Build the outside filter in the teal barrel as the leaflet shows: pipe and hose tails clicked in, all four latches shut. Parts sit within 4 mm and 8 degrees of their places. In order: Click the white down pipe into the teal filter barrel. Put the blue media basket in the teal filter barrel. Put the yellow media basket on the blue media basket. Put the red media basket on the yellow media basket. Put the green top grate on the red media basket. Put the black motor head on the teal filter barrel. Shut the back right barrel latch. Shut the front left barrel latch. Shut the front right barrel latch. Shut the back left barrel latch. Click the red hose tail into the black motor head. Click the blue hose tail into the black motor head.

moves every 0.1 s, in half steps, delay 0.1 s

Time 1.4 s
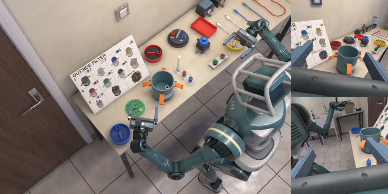C564 R601844482428508432431498573110e690879478 L484836402512511599598515487110e521891333

hold
R500496500 L500494500
R500482500e500482500 L500482500e500482500
R500464500e500464500 L500466500e500464500
R500452500e500454502 L500452500e498454500
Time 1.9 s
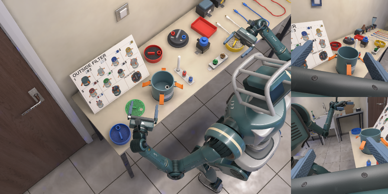C564 R601841482428508432431498573110e690878478 L484833402512511599598515486110e520889333

R500450500e499454504 L500448500e494452499
R500454500e500456502 L500454500e498456500
R500458500e500458500 L500460500e500460500
R500460500e500460500 L500460500e500460500
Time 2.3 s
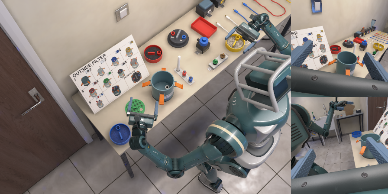C564 R601832482428509432431498573110e690868479 L484824402512511599598515486110e520879333

R500466500e499464496 L500466500e504464499
R500482500e501474492 L500482500e510476500
hold
hold
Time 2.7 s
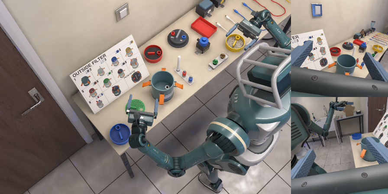C564 R601825482428508432431498573110e690860478 L484817402512511599598515487110e521872333

hold
R500498500
hold
R500500498
R495504497499498496500e497502505
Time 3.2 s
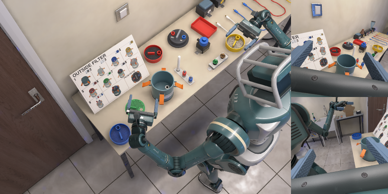C564 R601825482428508432431498573110e690860478 L484817402512511599598515487110e521872333

R489508492498498490500e489502510
R480514487497496482500e484502513
R475520482499496478500e478500518
R470526478498496472500e473500520
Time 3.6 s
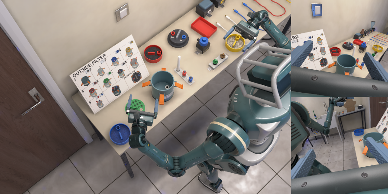C564 R598827480430514430430506571110e688860479 L484817402512511599598515487110e521872333

R466530475499496466500e468500525
R461532472500498460500e462496530
R461536470503502457500e461494532
R461538472507504454500e457490535
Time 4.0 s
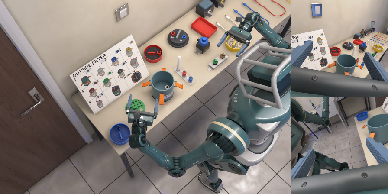C564 R590834474438532428433525570110e681860485 L484817402512511599598515487110e521872333

R460540474509510452500e453484538
R460540478512516449500e453478538
R463540483517520451500e451474538
R466536491519526454500e453468538
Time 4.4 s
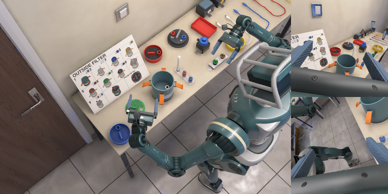C564 R581843469448558437452541578110e671857493 L484817402512511599598515487110e521872333

R469534499522532458500e455464535
R472530504525538464500e459460533
R474524512528542469500e461456532
R477518520529544475500e464454530
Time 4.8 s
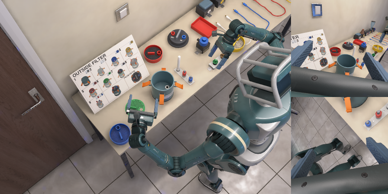C564 R575850470456581462486536592110e661850500 L484817402512511599598515487110e521872333

R480510525528546484500e468454525
R484504527527544490500e471456521
R486500528526542496500e476452518
R487496530522540501500e482454515
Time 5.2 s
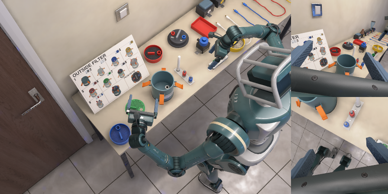C564 R571852475459591494521516596110e653840506 L484817402512511599598515487110e521872333

R490492530519536503500e488460512
R492490526517532505500e485466508
R493490521515526508500e489470506
R495490517511520506500e493476505
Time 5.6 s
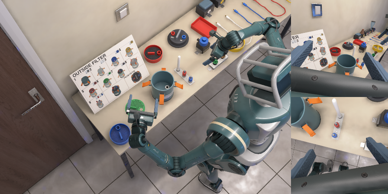C564 R568850481458589519546503589110e650831509 L484817402512511599598515487110e521872333

R496492515509514505500e497482505
R497496509505508503500e498488502
R500498502502504502500
hold
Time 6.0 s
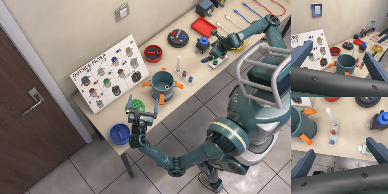C564 R568849484457586528554500584110e649827510 L484817402512511599598515487110e521872333

R500500500
hold
L500500500500500500460
L503510504491496495460
L505526507480492489460
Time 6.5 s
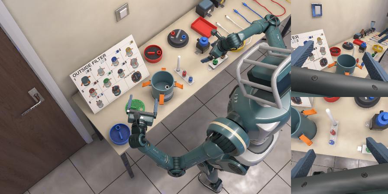C564 R568849484457586528554500584110e649827510 L484818402512512599598514487102e521872333

L510542513467484483460
L515554516458476478460
L517560516454468475461
L517564516454464475500e489476471
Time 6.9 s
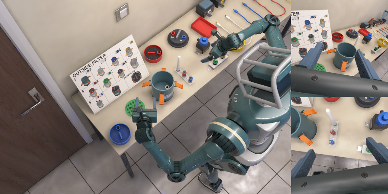C564 R568849484457586528554500584110e649827510 L487827405501536593600498499066e520869327

L515564516456460478500e485476482
L515564516457454482500e478474491
L514562514461450484500e472474504
L516560514464448487500e471478521
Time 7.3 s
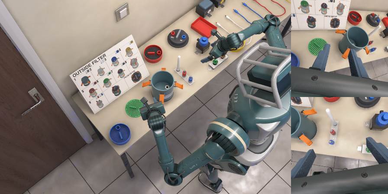C564 R568849484457586528554500584110e649826510 L490842409482565574594489533041e517864322

L514556514469448493500e465470524
L514552512471448498500e459458523
L511544508478454499500e461458524
L509532507486466500500e473472524
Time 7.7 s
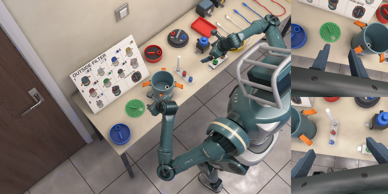C564 R568849484457586528554500584110e649827510 L493854411461580546573496568041e510857327

L505518503492482501500e486488516
hold
L502502500
hold
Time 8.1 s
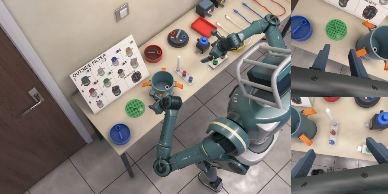C564 R568849484457586528554500584110e649827510 L494857412456582537565500576041e506853330

L500500500500500500500
hold
B501501500
B504504498
B509511494
B516518490
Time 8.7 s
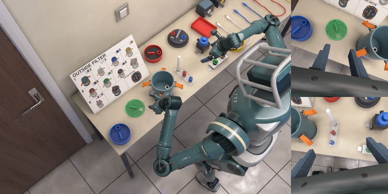C564 R567848484457586528554500584110e648827510 L493857412456582537565500576041e505854330

B521524487
B526528485
B529531483
B530533482
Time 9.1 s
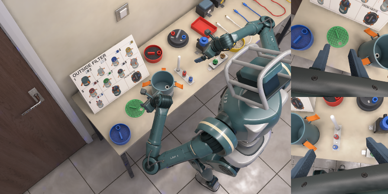C564 R558849484458586530557500582110e640827507 L482857415457582539568500574041e490854333

B530533482
B530532482
B528530483
B524527485
